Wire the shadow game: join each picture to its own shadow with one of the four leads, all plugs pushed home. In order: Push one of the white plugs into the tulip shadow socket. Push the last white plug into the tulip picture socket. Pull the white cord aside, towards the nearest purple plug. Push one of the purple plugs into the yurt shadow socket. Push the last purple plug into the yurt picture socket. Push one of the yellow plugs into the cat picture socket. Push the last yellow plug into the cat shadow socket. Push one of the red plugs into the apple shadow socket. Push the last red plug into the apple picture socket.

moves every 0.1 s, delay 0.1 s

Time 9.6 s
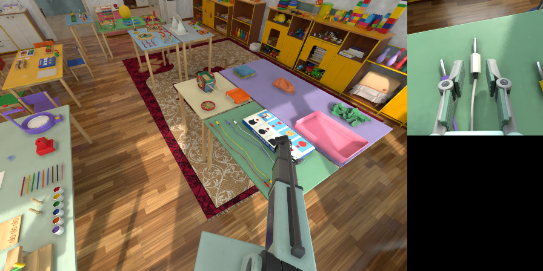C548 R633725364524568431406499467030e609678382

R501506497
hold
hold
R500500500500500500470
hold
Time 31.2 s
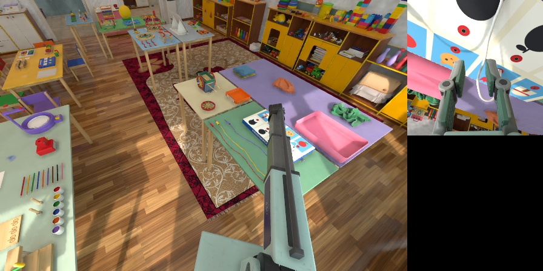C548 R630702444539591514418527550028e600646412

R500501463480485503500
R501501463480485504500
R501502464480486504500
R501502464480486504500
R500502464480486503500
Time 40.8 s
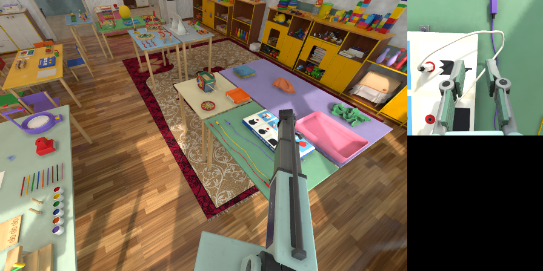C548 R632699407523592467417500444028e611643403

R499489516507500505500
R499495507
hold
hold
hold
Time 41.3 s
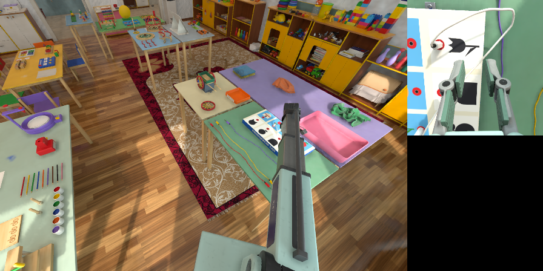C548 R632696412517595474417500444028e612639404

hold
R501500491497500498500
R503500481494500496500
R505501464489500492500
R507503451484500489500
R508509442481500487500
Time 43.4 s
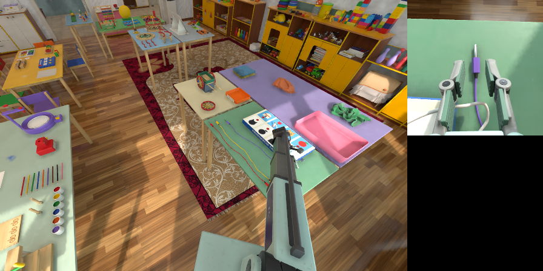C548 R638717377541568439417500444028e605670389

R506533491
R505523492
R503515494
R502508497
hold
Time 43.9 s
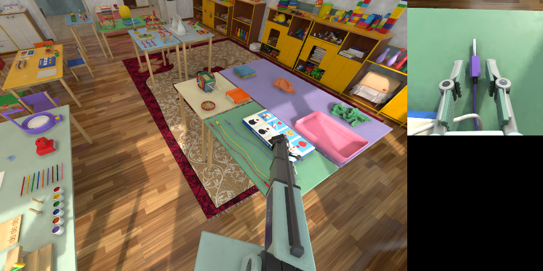C548 R640726374541568439417500444028e607679387

hold
R500500500500500500472
hold
hold
hold
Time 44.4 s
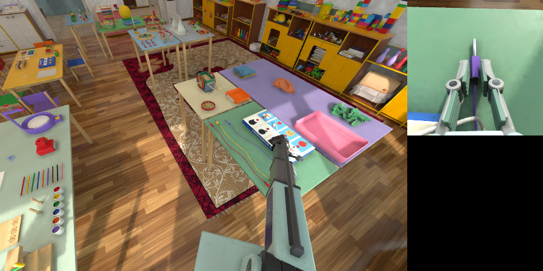C548 R640727374541568439417500444014e607679387

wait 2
R497497498
R493494496
R484488491
R477484487
R473478487502501500500
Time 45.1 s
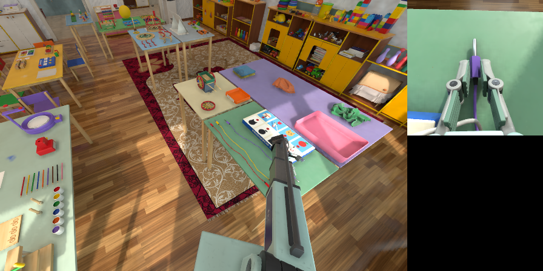C548 R637724372541568439417500444014e603676384

R473473489505503500500
R479470496509507499500
R486469503513510498500
R492469512517513497500
R495471517519514496500
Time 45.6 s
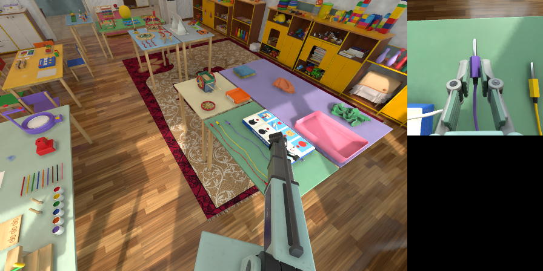C548 R628713370538574444413507451014e598662379

R498474522520514496500
R499476524520514496500
R500479527520515496500
R501480528520515496500
R502483530521515496500
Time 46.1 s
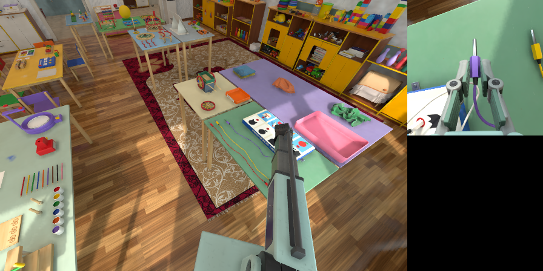C548 R627703379533585459406523474014e600648380

R502484531521515497500
R503486532521515497500
R503487533521514496500
R503489533520514496500
R503490534520514496500
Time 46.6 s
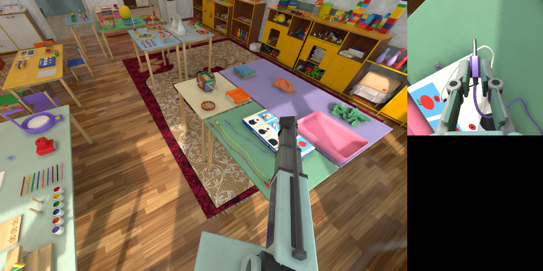C548 R628697392531593479405532502014e601640382

R504491535521515496500
R505493535521515496500
R505494535521515497500
R505495535521514497500
R505495535521514496500
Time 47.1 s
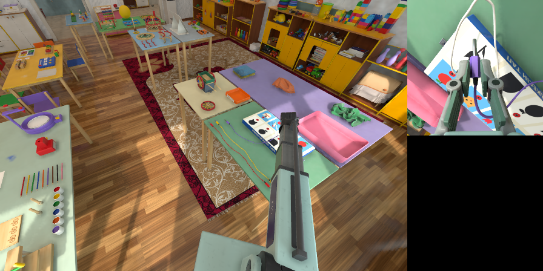C548 R630694407534594499411532531014e602637384

R505497535521514496500
R505498535521515496500
R505500535520515496500
R505502535520515496500
R505504535521514496500
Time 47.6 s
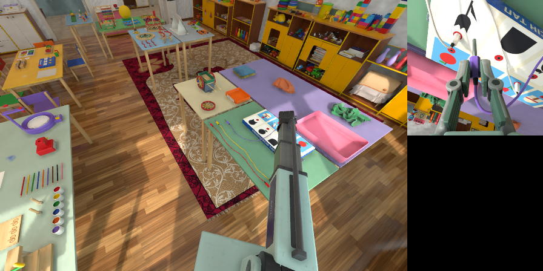C548 R632693421541589518422524557014e600639388

R506507534521514496500
R506509532521514496500
R505514530520514497500
R504519526518513497500
R503524520515510497500
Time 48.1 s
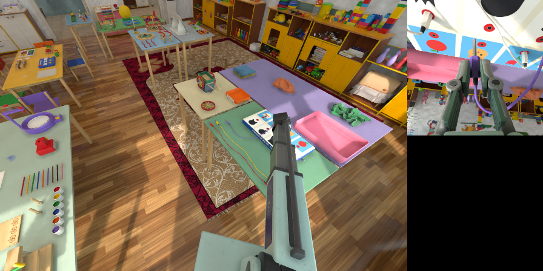C548 R635696434551579533436508577014e597648392

R502525514511507498500
R501522508
R501516504
R500509501501501500500
hold
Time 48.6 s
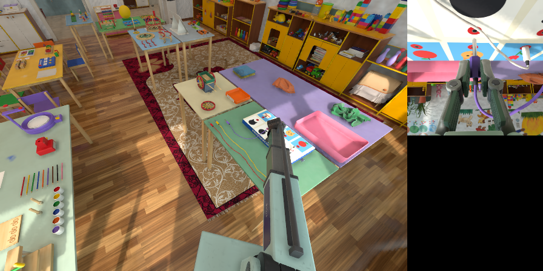C548 R635705439555574538443500582014e596657394

hold
hold
R500503500
R500506500
R500509500
R500510500
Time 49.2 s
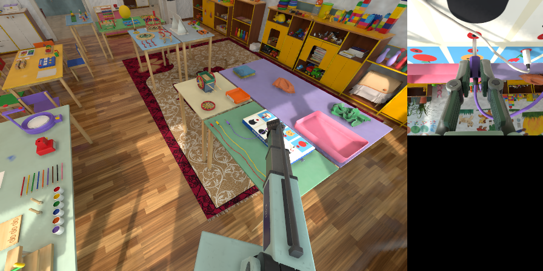C548 R635707439556574538443500582014e596659394

R500511500
R500512500
R500513500
R500513500
R500515500
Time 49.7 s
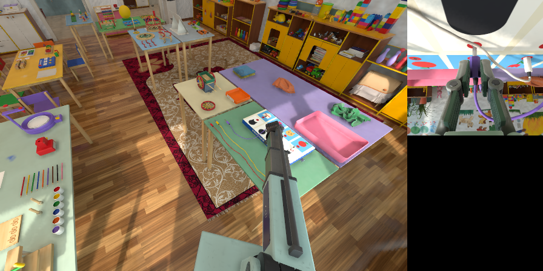C548 R635711439556573539443500582014e596663394

R501515500
R501516500
R501519500
R501515500
hold
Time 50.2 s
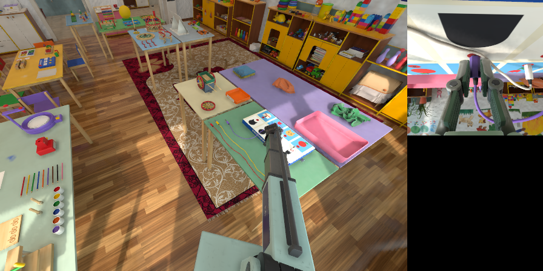C548 R635715439556573539443500582014e596667394

hold
R501505500
R501502500498500502514
R501501500
hold
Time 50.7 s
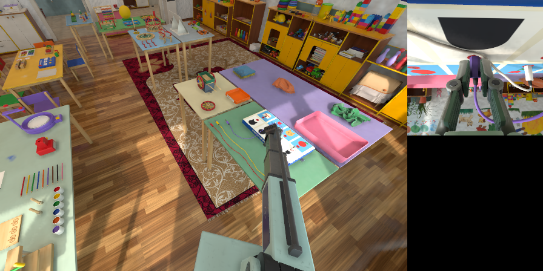C548 R635715439556573539443500582016e596667394

hold
R499498500500500500500
R498496499
R496490497
R493479495
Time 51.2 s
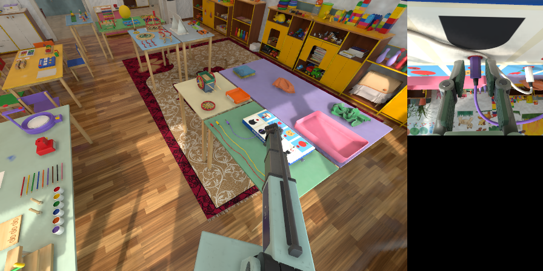C548 R635715439556574538443500582028e596665394

R489469492500501501500
R486458490501503504500
R484452490501505508500
R483454492502508512500
R481460496502511516500
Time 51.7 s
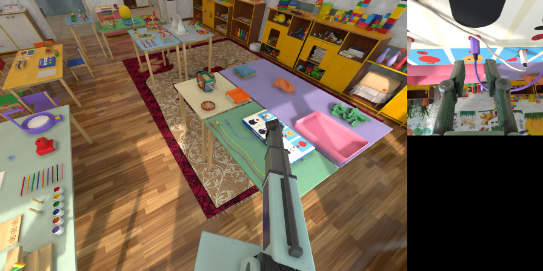C548 R630700435553576537446497584028e593649391

R477471502502513518500
R473481509503514519500
R470490515503514520500
R468497519503514520500
R467501521503514520500
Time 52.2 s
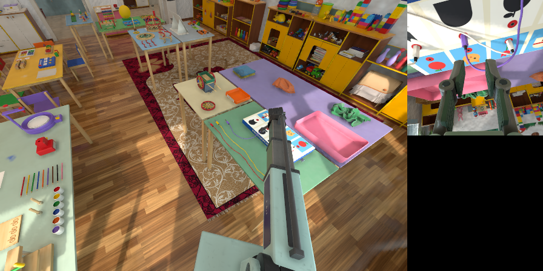C548 R620690438538587532465481592028e591637397

R467503522503514520500
R467505523503514521500
R467506523503514521500
R467507523503514521500
R467508523503513520500
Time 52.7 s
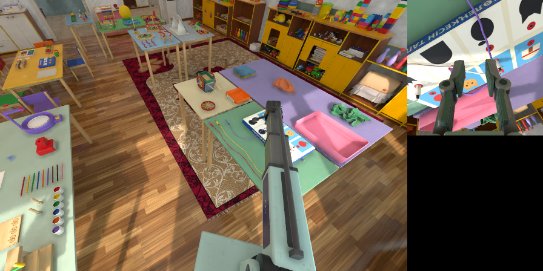C548 R607692447518594530491471595028e590636407

R467508523503513520500
R468509523503514520500
R468509522503514520500
R468509523503514521500
R468510523503514521500
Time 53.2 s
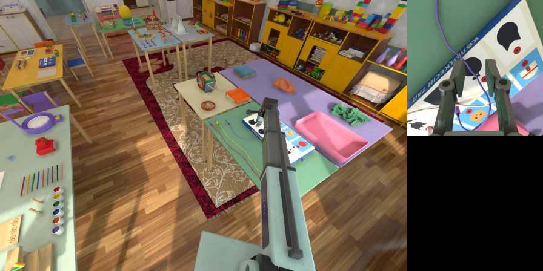C548 R593695456498594533519468593028e588639414

R468510523503514521500
R469511523503514520500
R469511523503513520500
R469512523503513520500
R469513523503514520500
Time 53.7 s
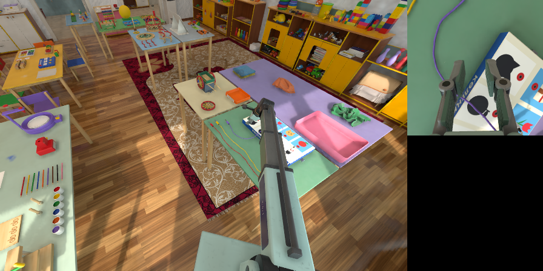C548 R580700466478589539545474585028e587646420

R470513523503514520500
R471515522503514520500
R472516522503514520500
R472517522503514520500
R474519521503513519500
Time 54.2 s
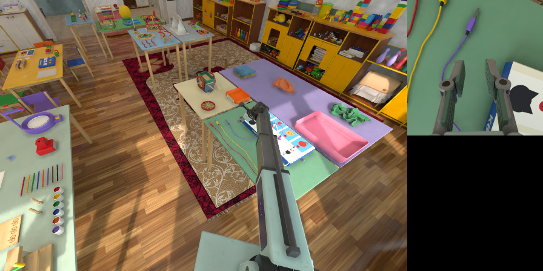C548 R568705475463579549567487573028e584657424

R477521519503512518500
R482519515502509514500
R488516510502506509500
R493510506501504505500
hold
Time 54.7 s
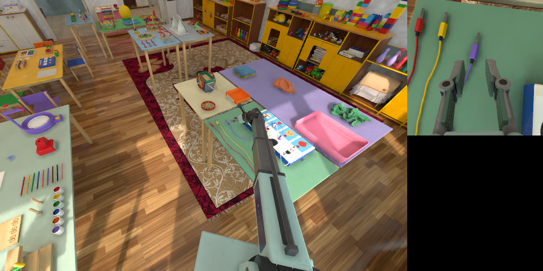C548 R560713482455569557578499563028e581668426

R499502501
R500500500500500500500
R500500500
hold
R499502501500501500500
R497505503500504500500
R493509505500508500500
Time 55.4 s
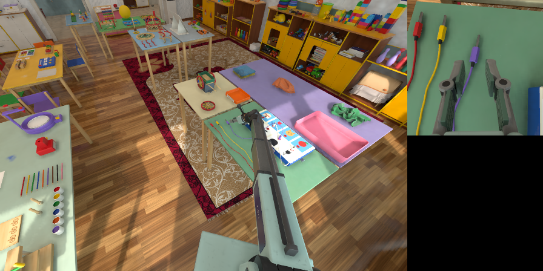C548 R559714483455568558579500561028e580669426

R489515507500513500500
R487519510500516500500
R486522512500515499500
R489522512500512499500
R491521511
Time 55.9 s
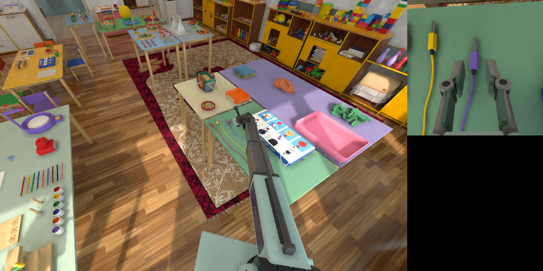C548 R555722487467569565589500545028e570675426

R494517509
R497512506
R498507503
R499504501
hold
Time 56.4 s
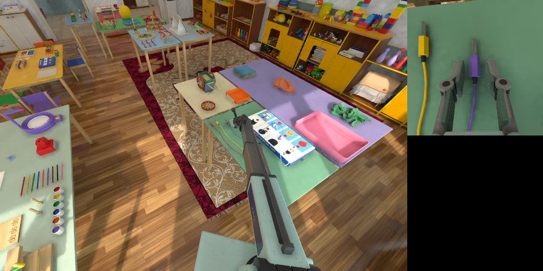C548 R553727489469569566590500543028e568680428

R500501500500500500472
hold
hold
hold
hold
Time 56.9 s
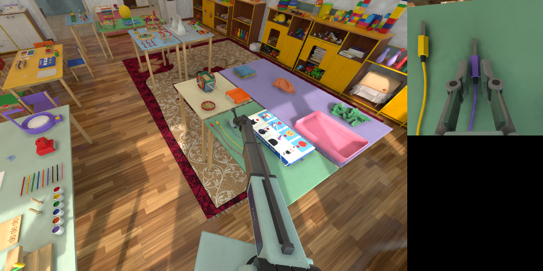C548 R553727489469569566590500543014e568680428

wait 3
R501495499
R502490497
R506481494499498497500
R510476492498495493500
R515473493496491488500
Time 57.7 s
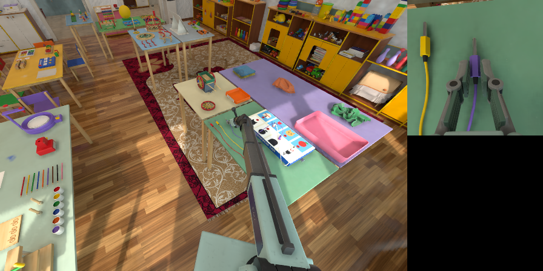C548 R554723488470569565590498544014e569675427

R519474496495488484500
R522477498494486482500
R524478500494485481500
R525480501494485481500
R526481502494485480500
